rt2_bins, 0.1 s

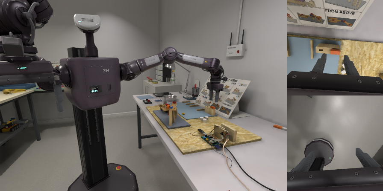R 426 -322 298, 0 0 -100, 0 -100 0, 110. L 467 688 133, 0 0 -100, 87 -49 0, 46. Base. Camera 847 -339 410, -72 66 -23, 68 73 -3

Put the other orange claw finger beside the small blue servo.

0 128 128 128 128 128 128 0 128 128 128 128 128 128 147 128 128 128
